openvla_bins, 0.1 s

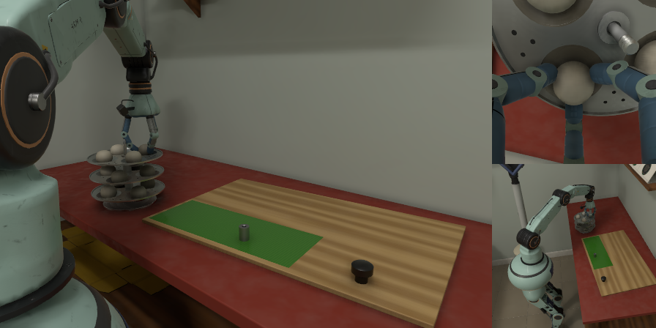R -283 -46 1010, 1 97 26, -69 -18 70, 34, tips 0 -25 146, 21 12 146, -22 12 146. Base. Camera 362, -1 -97 -26

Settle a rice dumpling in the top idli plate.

128 128 128 128 128 128 34 128 128 128 128 128 128 128 128 128 128 128 128
